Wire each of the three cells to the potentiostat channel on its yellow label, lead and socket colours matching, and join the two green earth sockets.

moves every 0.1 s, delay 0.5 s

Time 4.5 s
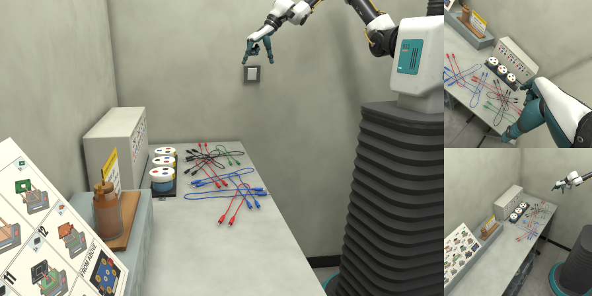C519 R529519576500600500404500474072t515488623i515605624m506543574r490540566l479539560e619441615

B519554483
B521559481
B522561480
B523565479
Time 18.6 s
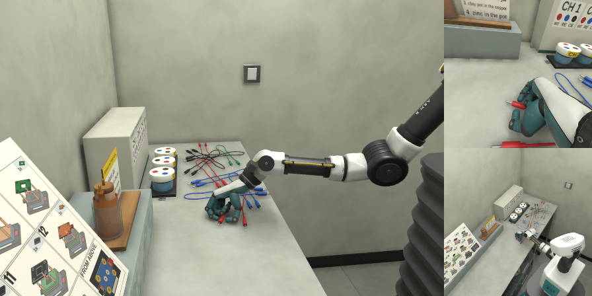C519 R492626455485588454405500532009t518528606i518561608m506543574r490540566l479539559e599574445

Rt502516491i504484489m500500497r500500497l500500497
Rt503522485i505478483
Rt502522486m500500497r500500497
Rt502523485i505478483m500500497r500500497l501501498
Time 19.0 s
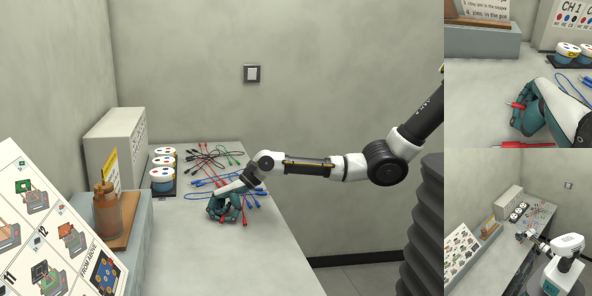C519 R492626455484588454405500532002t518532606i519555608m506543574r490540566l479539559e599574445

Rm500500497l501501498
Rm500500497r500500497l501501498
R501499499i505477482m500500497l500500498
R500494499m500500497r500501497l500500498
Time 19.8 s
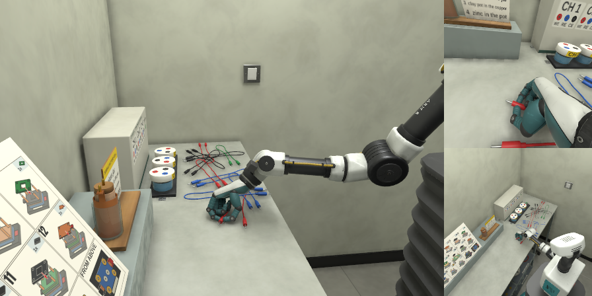C519 R492626455484588454405500532000t519535606i519555608m506543568r490540560l479540555e599575445

R503445523515491509500t500513492i503484489
R503447530518491509500m500501499r500501499l500501499
R503451534519492508500t500510494i502488492m500501500r500502499
R504452537520493507500
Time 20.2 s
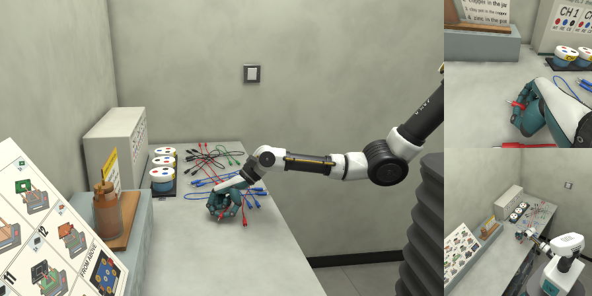C519 R492620456484588455405499531000t519535606i519555608m506544565r491541558l479540552e600575446

R504454538521494506500
R504455539521496505500
R504455539520497504500
R504454539520497504500
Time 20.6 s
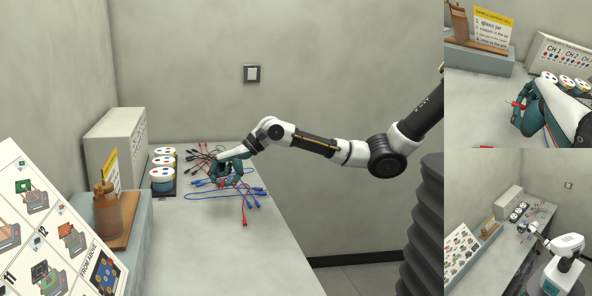C519 R493598465478593471403484520000t518535606i519555608m506545562r490541556l478542551e603572455

R504454538519497504500
R504452535519498504500
R504449531519498503500
R504447527518498504500
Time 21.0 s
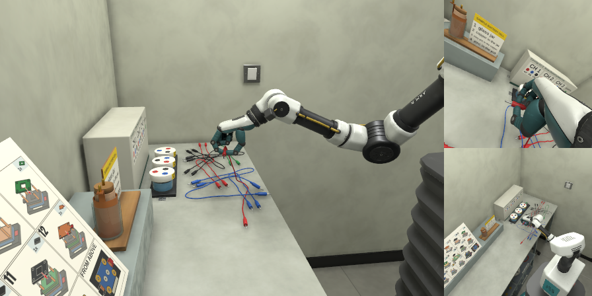C519 R494580483471596497404472505001t518535606i520555608m506545562r490543555l478542550e605566468

R503444524518498505500
R503443520517499505500
R502442517515499505500
R502441515514499506500
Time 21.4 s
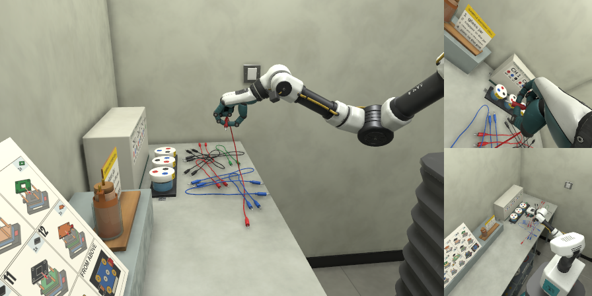C519 R495561500466591522406467492001t518534606i520555608m506545562r490543555l478542550e606557479

R502442514513500507500t501513493i502485490r500500501
R503446512512500507500t501515491i502483488m500500501l500500501
R503448511510500507500t501517490i503482486
R502456509508500507500t502520488i504480485
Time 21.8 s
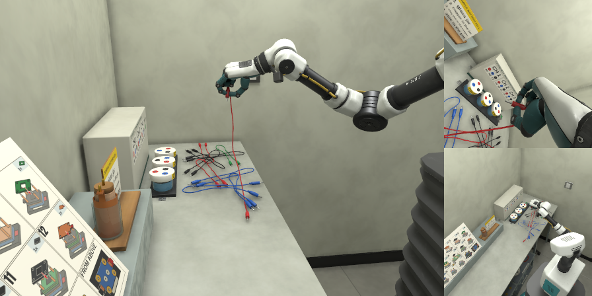C519 R496536513459579545409464480001t518535606i520555608m506545562r490543555l478542550e604546487

R502461508506501506500t502522486i505478482
R502465508505501506500t502523485i505478481
R501468506505500505500t503523485
R501475504504500504500t502519488i505480485m500500499r500501499l501500499
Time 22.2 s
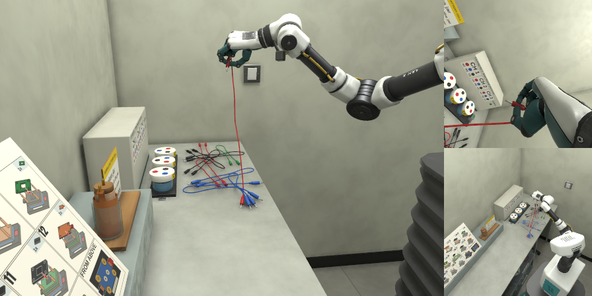C519 R497512519452566558412460473000t518535606i519554608m506545562r490543556l478542551e600539490

R501482502502500503500t501515491i503484488m500500498r500501498l500500498
R501491500501500502500t501510495i503488492
Rl500500499
Rm500500501r500500501l501500501
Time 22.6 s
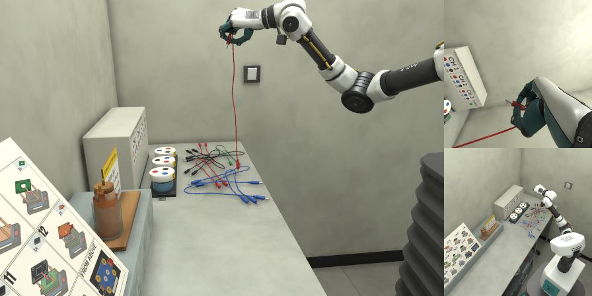C519 R497497524447557564416455470000t518535606i519554608m506545563r490543556l478542551e597535490

hold
hold
hold
hold
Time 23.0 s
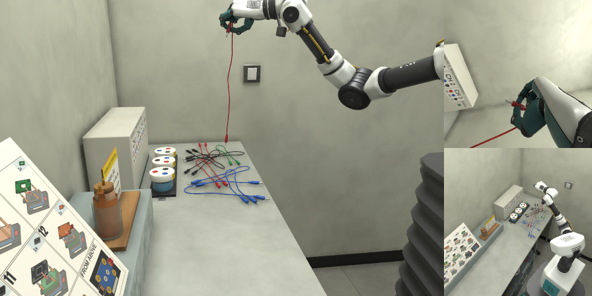C519 R497491525445553565417453469000t518535606i519554608m506545561r490544555l478542550e596533490

hold
hold
hold
hold
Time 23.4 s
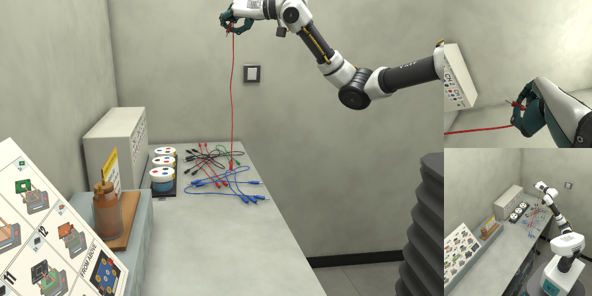C519 R497491525445553565417453468000t518534606i519554608m506545562r490544556l478542550e596533491

hold
hold
hold
hold
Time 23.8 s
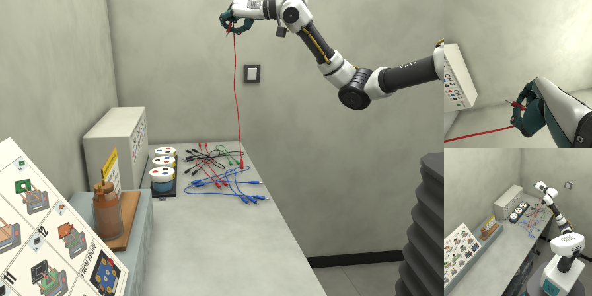C519 R497491525445553565417453468000t518534606i519554608m506545562r490544556l478542550e596533491

hold
hold
hold
hold
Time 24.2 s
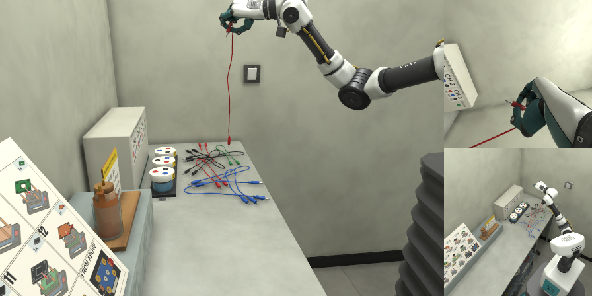C519 R497491525445553565417453468000t518534606i519554608m506545562r490544556l478542550e596533491

hold
hold
hold
hold
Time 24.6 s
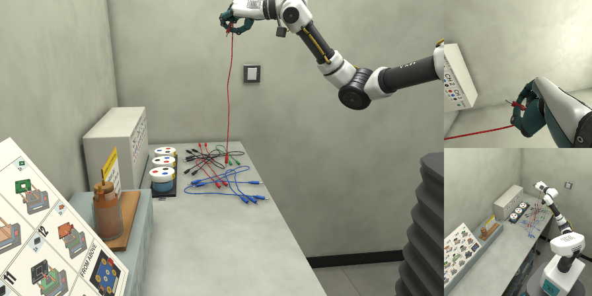C519 R497491525445553565417453468000t518534606i519554608m506545562r490544556l478542550e596533491

hold
hold
hold
hold
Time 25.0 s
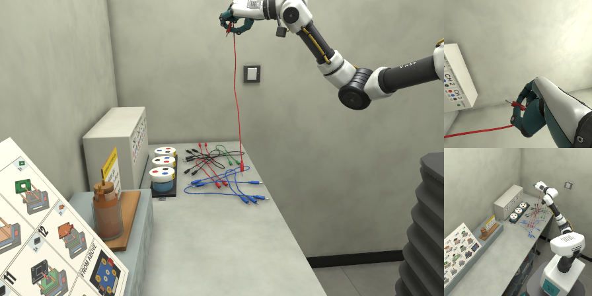C519 R497491525445553565417453468000t518534606i519554608m506545562r490544556l478542550e596533491

hold
hold
hold
hold
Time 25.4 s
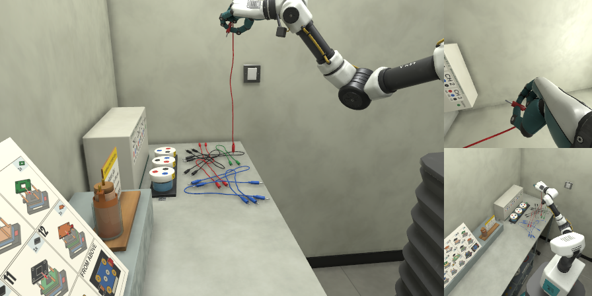C519 R497491525445553565417453468000t518534606i519554608m506545562r490544556l478542550e596533491

hold
hold
hold
hold
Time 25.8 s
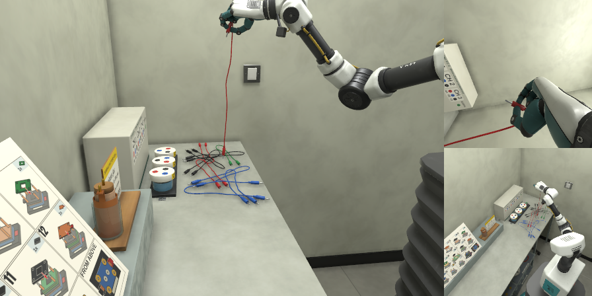C519 R497491525445553565417453468000t518534606i519554608m506545562r490544556l478542550e596533491

hold
hold
hold
hold
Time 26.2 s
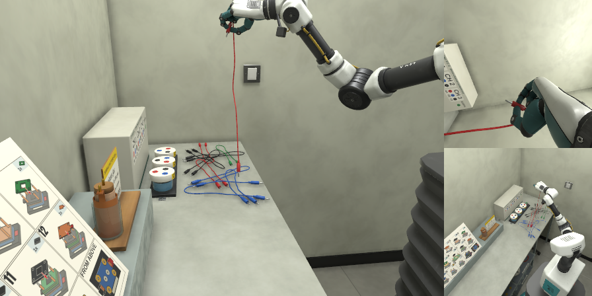C519 R497491525445553565417453468000t518534606i519554608m506545562r490544556l478542550e596533491

hold
hold
hold
hold
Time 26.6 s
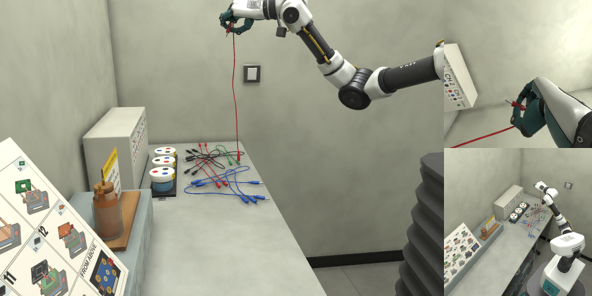C519 R497491525445553565417453468000t518534606i519554608m506545562r490544556l478542550e596533491

hold
hold
Rt500510495
hold
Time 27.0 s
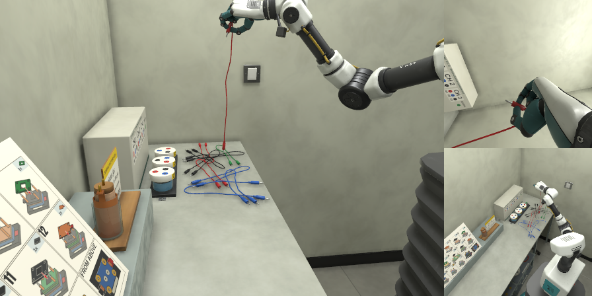C519 R497491525445553565417453468000t518534606i519554608m506545562r490544556l478542550e596533491

hold
hold
hold
hold
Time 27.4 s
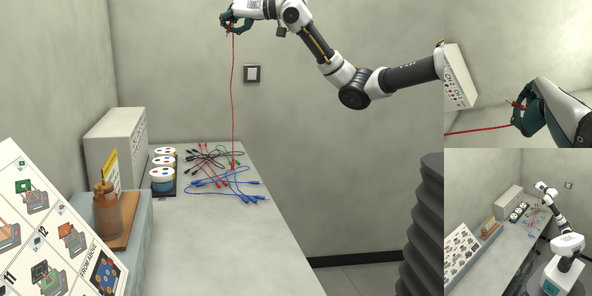C519 R497491525445553565417453468000t518534606i519554608m506545562r490544556l478542550e596533491

hold
hold
hold
hold
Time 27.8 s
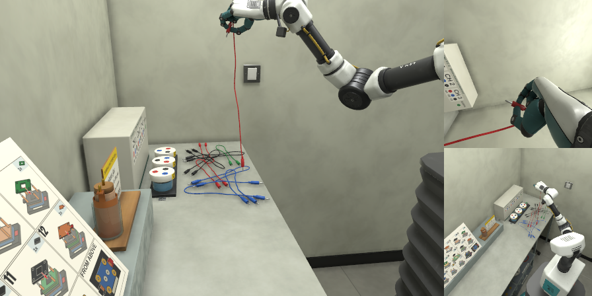C519 R497491525445553565417453468000t518534606i519554608m506545562r490544556l478542550e596533491

hold
hold
hold
hold
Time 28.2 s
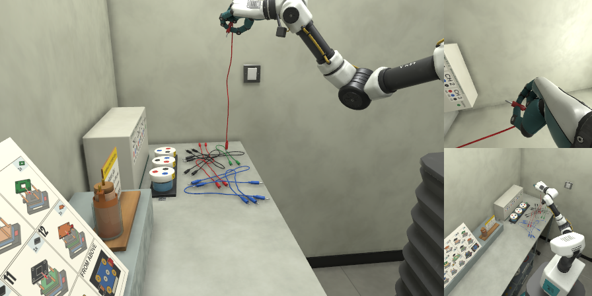C519 R497491525445553565417453468000t518534606i519554608m506545562r490544556l478542550e596533491

hold
hold
hold
hold
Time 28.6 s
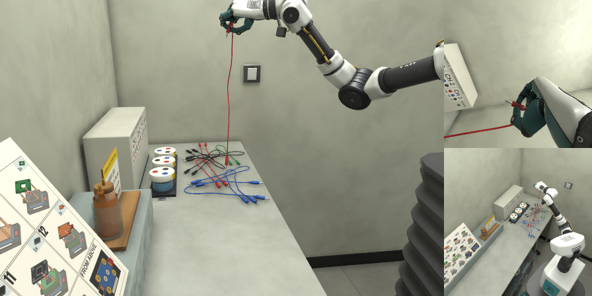C519 R497491525445553565417453468000t518534606i519554608m506545562r490544556l478542550e596533491

hold
hold
hold
hold
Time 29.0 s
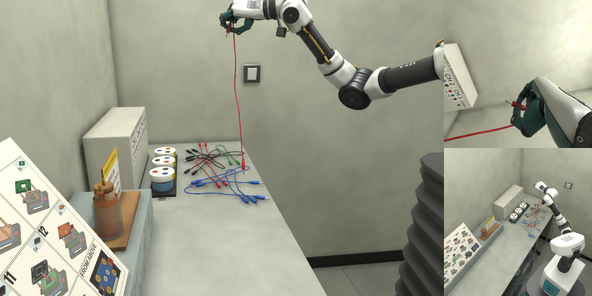C519 R497491525445553565417453468000t518534606i519554608m506545562r490544556l478542550e596533491

hold
hold
hold
hold
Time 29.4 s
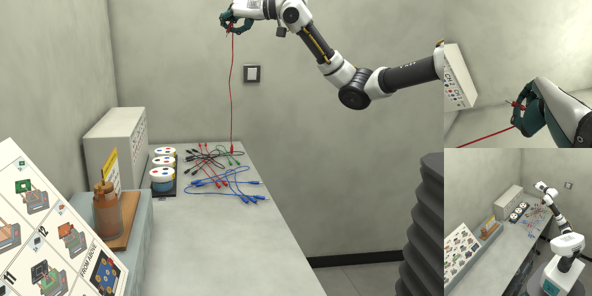C519 R497491525445553565417453468000t518534606i519554608m506545562r490544556l478542550e596533491

hold
hold
hold
hold
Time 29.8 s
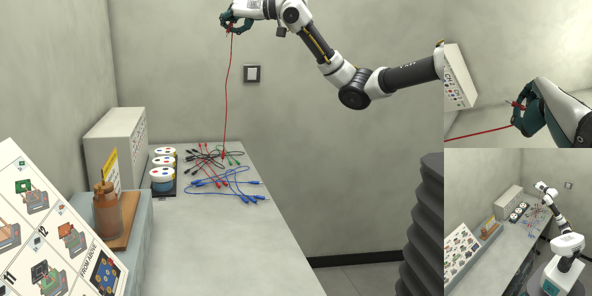C519 R497491525445553565417453468000t518534606i519554608m506545562r490544556l478542550e596533491

hold
hold
hold
hold
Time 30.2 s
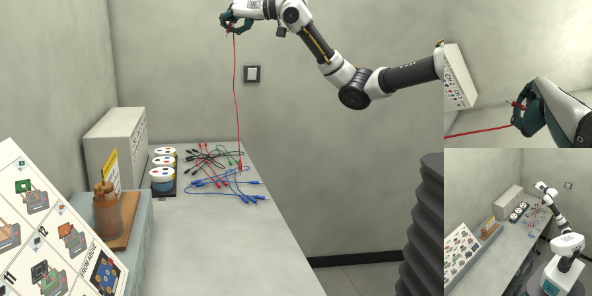C519 R497491525445553565417453468000t518534606i519554608m506545562r490544556l478542550e596533491

hold
hold
hold
hold
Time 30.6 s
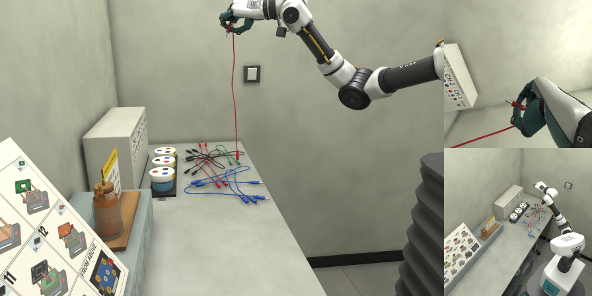C519 R497491525445553565417453468000t518534606i519554608m506545562r490544556l478542550e596533491

hold
hold
hold
hold
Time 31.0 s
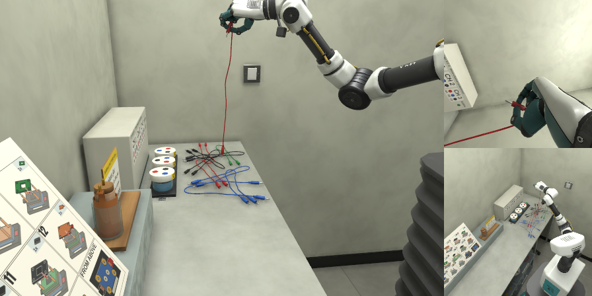C519 R497491525445553565417453468000t518534606i519554608m506545562r490544556l478542550e596533491

hold
hold
hold
hold
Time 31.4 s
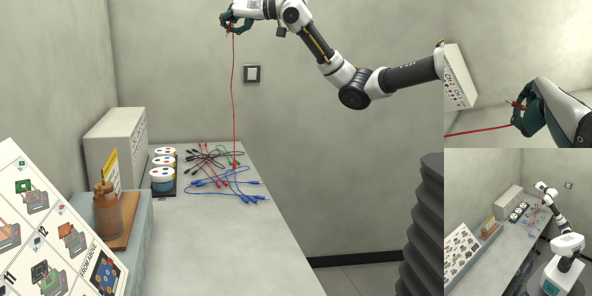C519 R497491525445553565417453468000t518534606i519554608m506545562r490544556l478542550e596533491

hold
hold
hold
hold
